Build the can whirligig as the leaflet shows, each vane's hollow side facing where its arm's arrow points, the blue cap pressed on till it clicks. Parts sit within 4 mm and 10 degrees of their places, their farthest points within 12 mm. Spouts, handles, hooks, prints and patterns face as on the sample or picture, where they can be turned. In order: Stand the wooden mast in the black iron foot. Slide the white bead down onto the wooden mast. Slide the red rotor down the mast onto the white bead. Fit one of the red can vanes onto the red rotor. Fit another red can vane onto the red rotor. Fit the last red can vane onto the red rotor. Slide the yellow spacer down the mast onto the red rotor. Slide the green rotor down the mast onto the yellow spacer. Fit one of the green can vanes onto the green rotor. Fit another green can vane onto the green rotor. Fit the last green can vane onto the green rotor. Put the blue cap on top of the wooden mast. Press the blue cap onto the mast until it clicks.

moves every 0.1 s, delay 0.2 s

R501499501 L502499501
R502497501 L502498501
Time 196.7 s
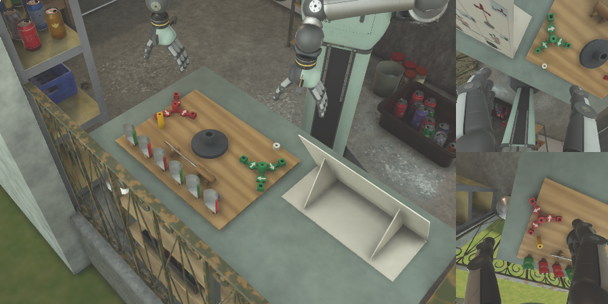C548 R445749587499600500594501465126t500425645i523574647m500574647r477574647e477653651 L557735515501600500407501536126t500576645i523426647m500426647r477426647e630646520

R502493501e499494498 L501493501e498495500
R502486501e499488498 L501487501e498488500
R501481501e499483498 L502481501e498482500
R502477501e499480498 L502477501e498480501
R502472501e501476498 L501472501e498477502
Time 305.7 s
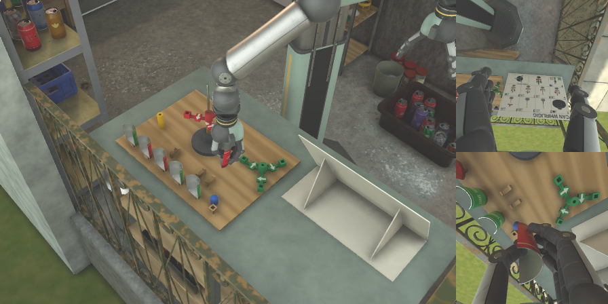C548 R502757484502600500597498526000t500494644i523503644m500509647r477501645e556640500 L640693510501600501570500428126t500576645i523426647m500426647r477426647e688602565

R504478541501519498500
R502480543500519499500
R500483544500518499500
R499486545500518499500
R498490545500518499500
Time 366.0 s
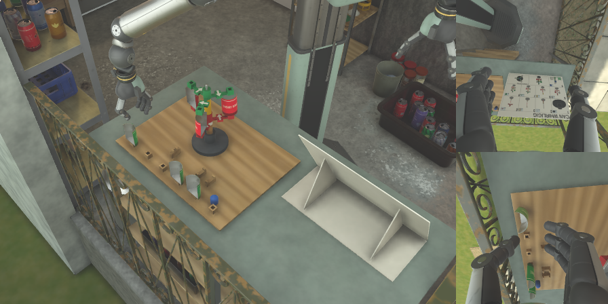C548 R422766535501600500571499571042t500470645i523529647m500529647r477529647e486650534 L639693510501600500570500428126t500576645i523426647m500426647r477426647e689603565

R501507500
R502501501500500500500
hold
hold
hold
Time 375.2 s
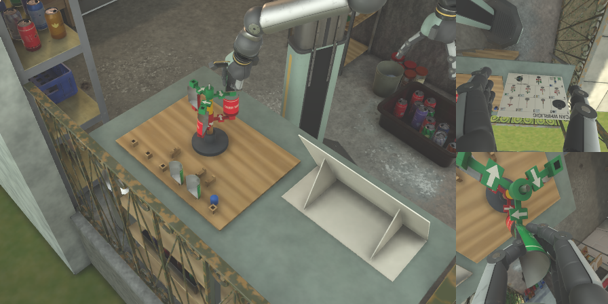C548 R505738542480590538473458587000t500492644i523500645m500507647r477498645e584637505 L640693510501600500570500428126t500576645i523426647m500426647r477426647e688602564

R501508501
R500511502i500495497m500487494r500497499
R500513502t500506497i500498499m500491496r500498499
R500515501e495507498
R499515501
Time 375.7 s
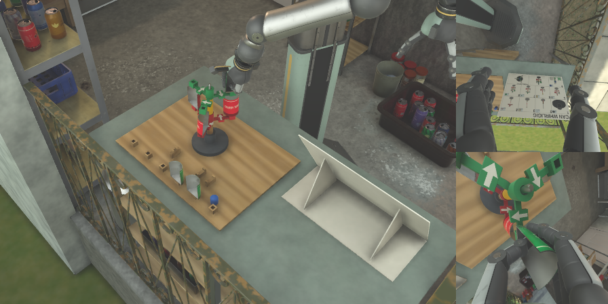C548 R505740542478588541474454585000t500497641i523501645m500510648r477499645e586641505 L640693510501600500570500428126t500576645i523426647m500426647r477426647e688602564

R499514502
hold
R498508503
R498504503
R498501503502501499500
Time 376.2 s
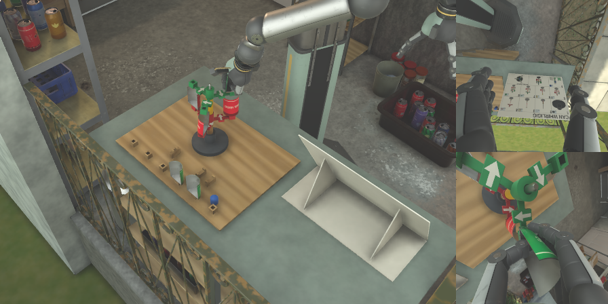C548 R505741542479589540473455585000t500502637i523503646m500514648r477502647e584641505 L640693510500600500570500428126t500576645i523426647m500426647r477426647e688603564

R498498503
R498498503502500500500
hold
hold
hold
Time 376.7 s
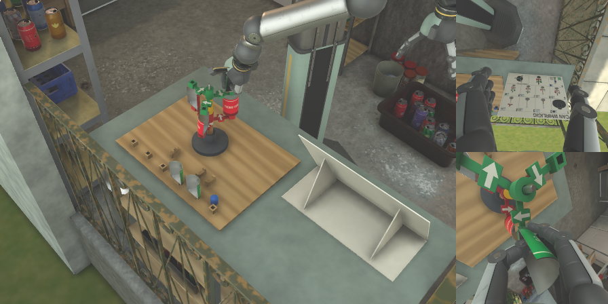C548 R504741542480589542473454585000t500500639i523502646m500512648r477502647e584640505 L640693510501600500570500428126t500576645i523426647m500426647r477426647e688603565

hold
R499498502i500498499m500492497r500496498
R499496502t500501500i500499499m500497499r500499499
R499496502t500500499i500501500m500501500r500501500
R500496502t500500499
R501494502t500499500i500501500m500501500
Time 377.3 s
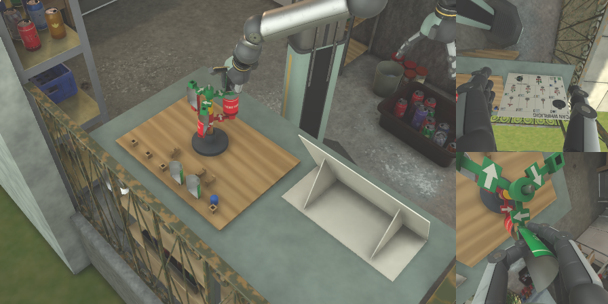C548 R504740542480589542473454585000t500499640i523502646m500512648r477502646e584640505 L640693510501600500570500428126t500576645i523426647m500426647r477426647e688602565

R501492501t500499500i500501500r500501500
R501488501t500497500i500503500m500503500r500503500
R501483501t500490502i500509500m500505499r500509499
R502474501t500483503i500514500m500506498r500514499
R502465499499501500500t500481504i500515501m500508499r500515500
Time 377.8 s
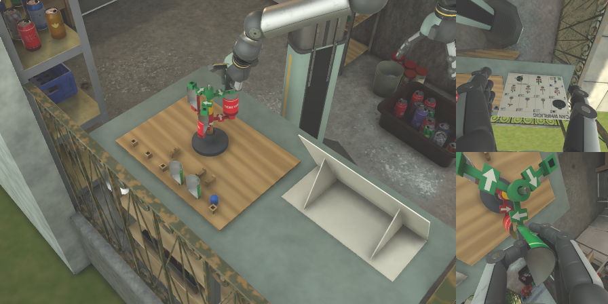C548 R504736542480588542473454584000t500497640i523504646m500515649r477505647e585638506 L640693510501600500570500428126t500576645i523426647m500426647r477426647e688602565

R499460494498505499500t500482503i500514500m500509499r500514500
R492462486497509498500t500484502i500513500m500510499r500513500e486465506
R482472474495513498500i500509500m500506499e468467502
R473486465493516498500t500495501m500503500e454474498
R468499462493517498500e448483495
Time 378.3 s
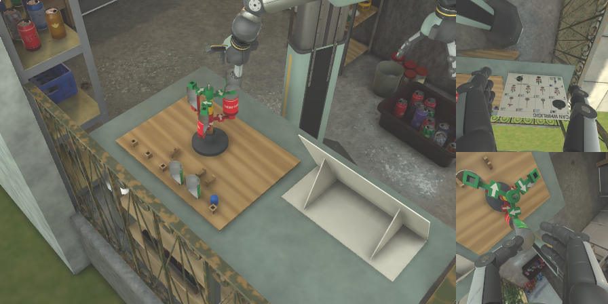C548 R503718539484590541479457588034t500474644i523524646m500526647r477524646e585623510 L640693510501600500570500428126t500576645i523426647m500426647r477426647e688602565

R468508461493517499500e444490496
R471517465493516500500e446496498
R473523468492516500500e447501500
R474528471491516501500e449509500
R475532473491517501500
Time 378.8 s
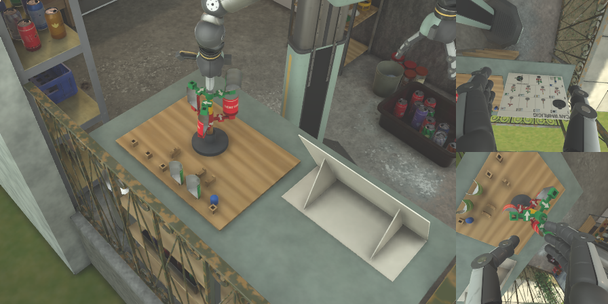C548 R487719518498595532506468595042t500469645i523529646m500529647r477529646e556615508 L639693509501600500570500428126t500576645i523426647m500426647r477426647e688602564

R476537476492517502500
R477540479492516502500
R479542481492516503500
R482543484492517503500
R484544486492517503500
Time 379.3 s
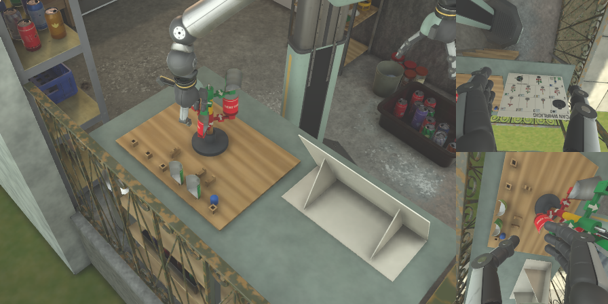C548 R473738502505598517537482591042t500469645i523529646m500529647r477529646e530623509 L640693510501600500570500428126t500576645i523426647m500426647r477426647e688602565

R485545488493516504500
R487544491494515504500
R491540494494514504500
R496530498496509503500
R499518501498504502500
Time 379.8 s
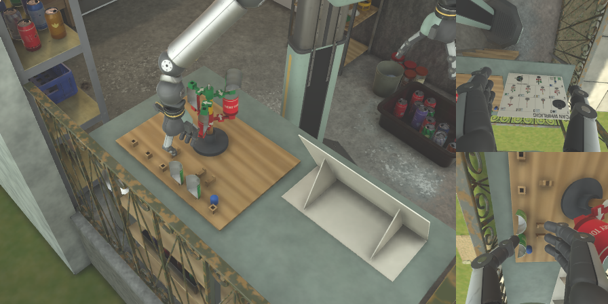C548 R464763494503600504564495577042t500469645i523529646m500529647r477529646e515638511 L640693510501600500570500428126t500576645i523426647m500426647r477426647e689602565

R501507501
hold
hold
hold
hold
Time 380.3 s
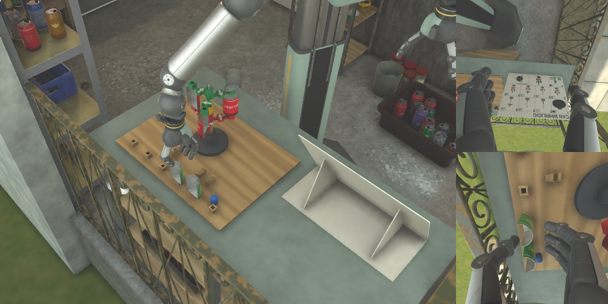C548 R462773492500600500571500571042t500469645i523529646m500529647r477529646e512645512 L640693510501600500570500428126t500576645i523426647m500426647r477426647e689602565

R501505501t500504500i500497500m500497500r500497500
R503512501t500505500i500495500m500495500r500496500
R502520501499500501500t500505500m500495500
R501526501t500505500i500496500m500495500r500496500e499528499 Le496501498
R501528502500500500500t500505500i500496500m500495500r500496500e501534499
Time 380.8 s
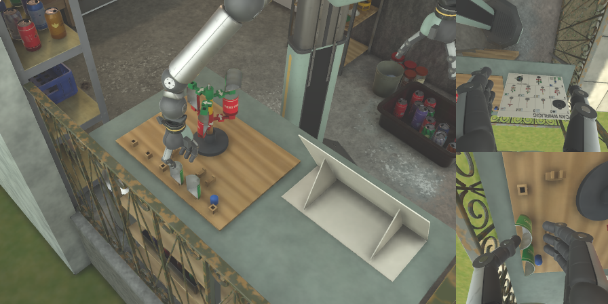C548 R463777492500600500571500571036t500472645i523525646m500526647r477527646e512647512 L640693510501600500570500428126t500576645i523426647m500426647r477426647e688602565

R501525501t500505500i500496500m500495500r500496500e500531501
R501518502t500505500i500496500m500495500r500496500e499522502
R501511502t500505500i500496500m500495500r500496500e501517501
R501504501t500505500i500496500m500495500r500496500
R501500501t500505500i500496500m500495500r500496500
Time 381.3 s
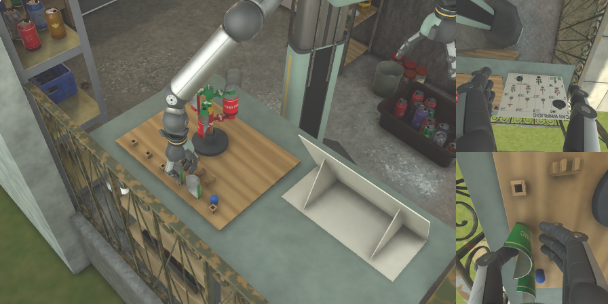C548 R463790492499600500571501571022t500479645i523520646m500519647r477521646e512661512 L640693510501600501570500428126t500576645i523426647m500426647r477426647e688602565

Rt500505500i500496500m500495500r500496500
Rt500505500i500496500m500495500r500496500
Rt500505500i500496500m500495500r500496500
Rt500505500i500496500m500495500r500496500
Rt500505500i500496500m500495500r500496500
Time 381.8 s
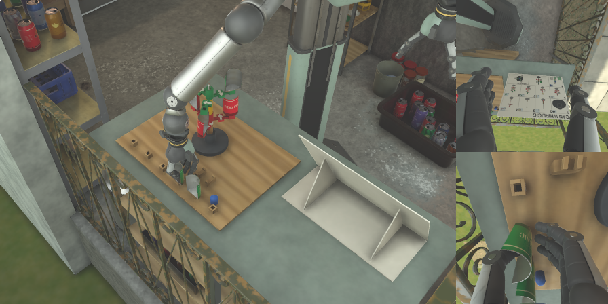C548 R463791492499600499571501571008t500486645i523514646m500511647r477515646e512663512 L640693510501600500570500428126t500576645i523426647m500426647r477426647e689602565

Rt500505500i500495500m500495500r500496500
Rt500501500i500495500m500499500r500496500
Ri500495500r500496500
Rt500499499i500496500r500496500
Rr500496500
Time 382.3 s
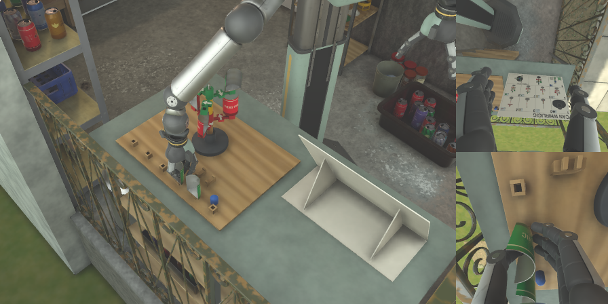C548 R463791492499600499571501571000t500490645i523508647m500508648r477510646e512663512 L640693510501600500570500428126t500576645i523426647m500426647r477426647e688602565

R501498501t500502499i500500499m500498499r500501500
R501493502t500506498i500499499m500496498r500500499
R501487502t500510496i500497498m500494497r500498498e505494497
R501482502500501500500t500511495i500496498m500493497r500496498e507493495
R501477503500504500500t500509496r500497499e510492493
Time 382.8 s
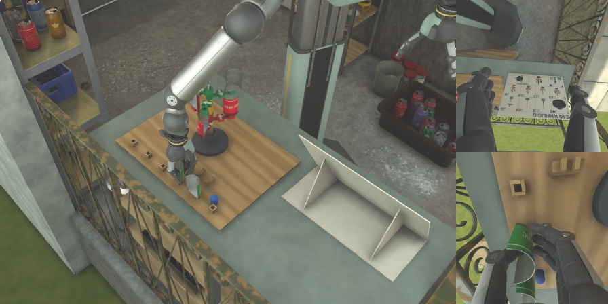C548 R463790492499600499571501571000t500491644i523505646m500507647r477507646e513662511 L640693510501600500570500428126t500576645i523426647m500426647r477426647e688602565

R501466505500509500500m500491497e513483492
R501456508500514499500t500504499i500500501m500493498r500501501
R502450510500517499500t500503499i500501501r500502501
R504448513501518499500m500492497r500501501
R507446513501518498500t500506498i500499500
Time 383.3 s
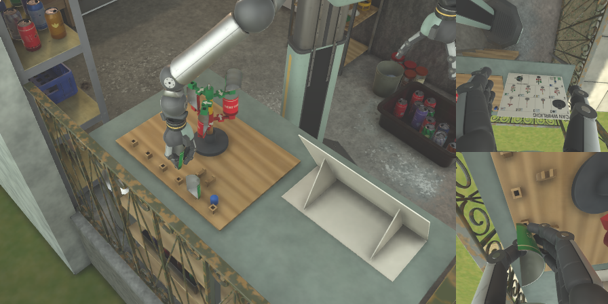C548 R463772494500600499581501559000t500493644i523502645m500508647r477504645e518652508 L640693509501600501570500428126t500576645i523426647m500426647r477426647e688602565

R509447512500518498500t500507497m500491496r500499499
R512448512500519498500t500508496i500498499r500498499
R514450513501518499500
R518452515501518499500m500490496
R523455517500518498500m500489496r500499500
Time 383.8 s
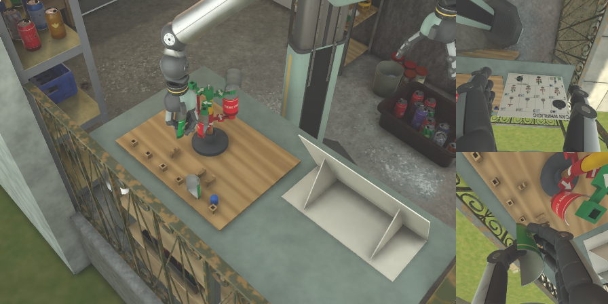C548 R467747500502600499595498530000t500493644i523501645m500508647r477504645e525628509 L640693510501600501570500428126t500576645i523426647m500426647r477426647e688602565

R528463522500518498500t500507497
R532473527500518498500
R530492527500516499500
R524509523500513499500
R513516514500509499500
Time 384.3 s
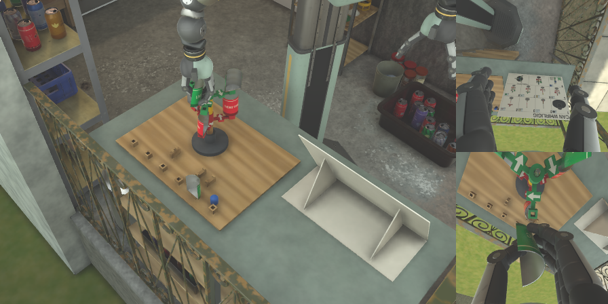C548 R482725512505600497600495493000t500493644i523501645m500508648r477503645e539608514 L640693510501600501570500428126t500576645i523426647m500426647r477426647e688602565

R503514505
R500507502
R501501502
hold
hold
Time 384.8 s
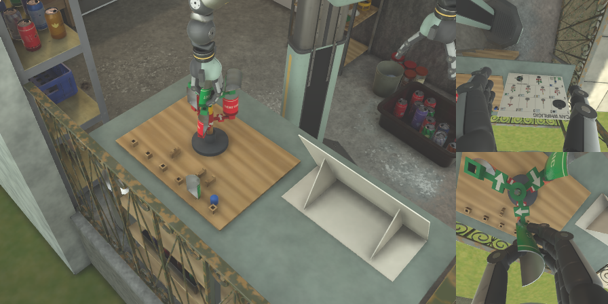C548 R487731516505600497598494482000t500493644i523501645m500508648r477503645e540609513 L639693509501600501570500428126t500576645i523426647m500426647r477426647e688602564

hold
hold
hold
hold
R500500501500499498500
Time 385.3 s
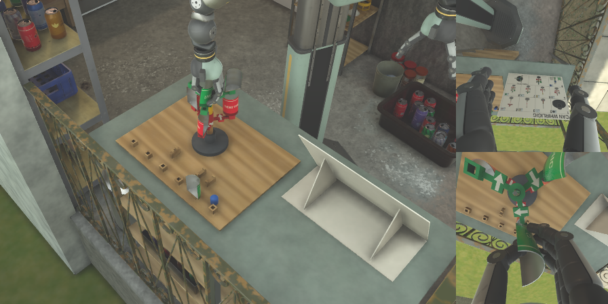C548 R487731516505600497598494483000t500493644i523501645m500508648r477503645e540609513 L640693510501600500570500428126t500576645i523426647m500426647r477426647e688602565

R499500501500498496500
R497501501499497493500t500507497i500498500m500488495
R496503501499496492500
R497504501500497493500
R499504501500499496500
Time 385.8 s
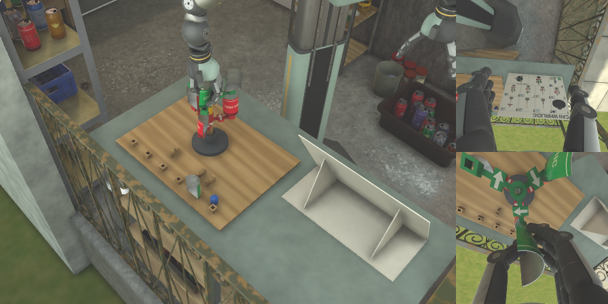C548 R486732516513599497598486486000t500493644i523501645m500508648r477503645e535610514 L640693510501600500570500428126t500576645i523426647m500426647r477426647e688602565

R500503500500499498500
R500502499502500499500
R499502497504500498500
R498504496504500497500
R496505497503500494500
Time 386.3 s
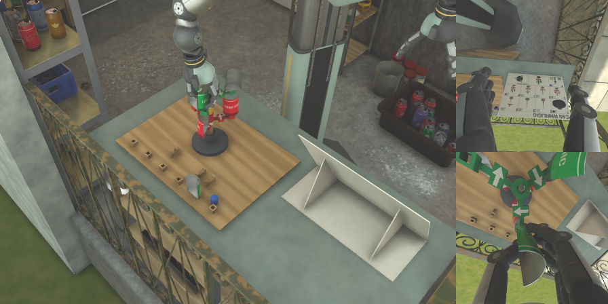C548 R485734515519598498597481488000t500493644i523500645m500508648r477503645e528612515 L640693510501600500570500428126t500576645i523426647m500426647r477426647e688602565

R496505498501501491500
R497506500499501487500
R498506502498501485500t500506498i500498499m500487494
R498508502499501487500t500504500m500488495
R499510502499501491500
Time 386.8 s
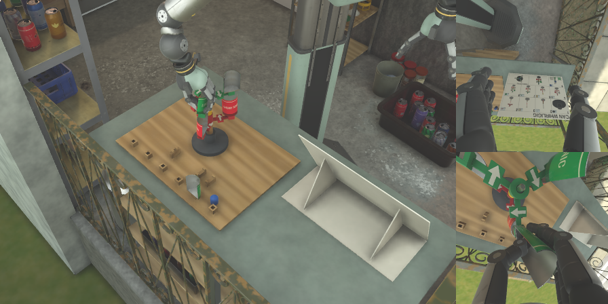C548 R484736513535594502593465487000t500495643i523500645m500509648r477503645e517616518 L640693510501600500570500428126t500576645i523426647m500426647r477426647e688602564

R502513502500501495500t500505498i500499499m500489496
R503516502500501497500
R502519502
R501519502
R501520502
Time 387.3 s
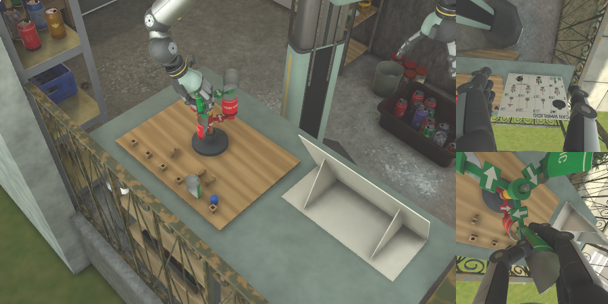C548 R484737514545589500588455487000t500502638i523504646m500514649r477505645e505621524 L640693510501600500570500428126t500576645i523426647m500426647r477426647e688602564

R502520502t500494507i500492497r500494498
R502518502
hold
R501508502
R502503502
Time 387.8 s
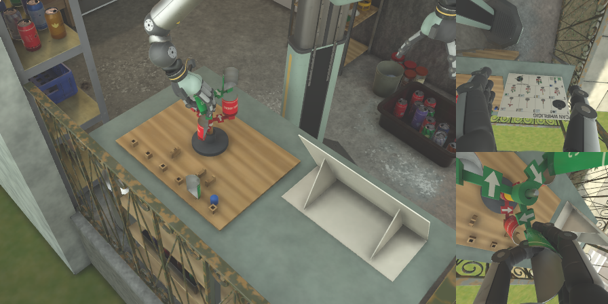C548 R484741514546589500588454487000t500511629i523510649m500521651r477511648e503623524 L640693510501600500570500428126t500576645i523426647m500426647r477426647e688603564

R502498501500500501500
R503496501
R503497500
R502498499499500501500
Ri500492496
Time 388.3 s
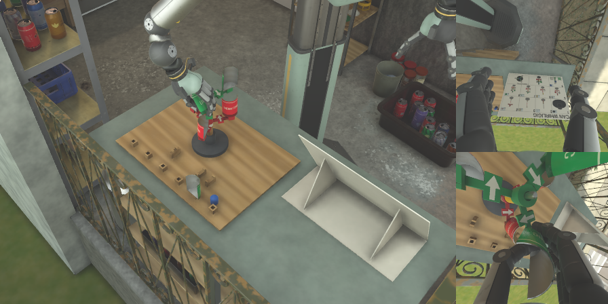C548 R484740514546589500588454487000t500508632i523509648m500521652r477512649e504622524 L639693510501600500570500428126t500576645i523426647m500426647r477426647e688602564

hold
hold
R501496501t500494508m500479493
R501492501500500501500
R502491502502499504500
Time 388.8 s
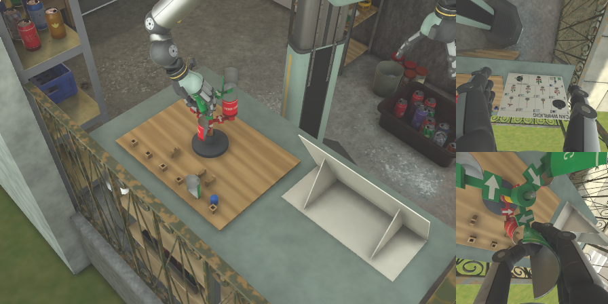C548 R484740514546589499588455487000t500508633i523508648m500521652r477512649e505622524 L640693510501600500570500428126t500576645i523426647m500426647r477426647e688602565

R503492502504498508500t500496506i500493497m500480493r500491496
R504493501505496512500
R505494501506494514500
R505496502507494515500t500497505i500494498
R505497502507494516500
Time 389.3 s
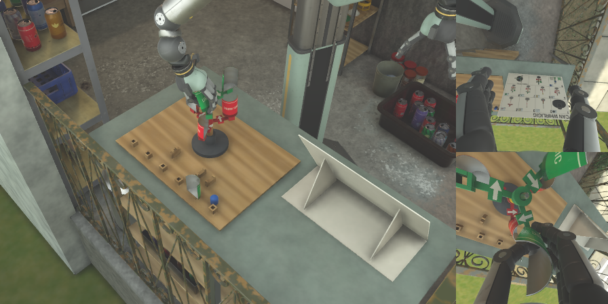C548 R485736514533594507594468489000t500506634i523508648m500521652r477512649e516617518 L640693510501600500570500428126t500576645i523426647m500426647r477426647e688602565

R504497502507494515500
R503497502506495513500t500498504
R502497502505497510500
R502498502503498506500
R501499502501499503500
